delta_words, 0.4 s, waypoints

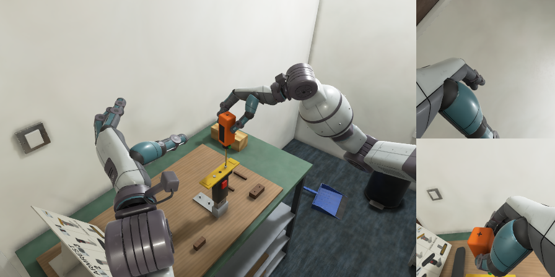R 51 536 782, -58 71 -40, -61 -5 79, 36, tips 22 29 153, 29 85 154, 6 86 154. L -127 332 489, 32 11 94, 87 35 -34, 119, tips 21 13 152, 30 -130 154, 6 -130 154. Camera 968, -2 61 80, 100 3 0

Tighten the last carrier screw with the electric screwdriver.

R right 1 down 5 tipaway 0 close 15t503533490i500478494m501488496 L right 0
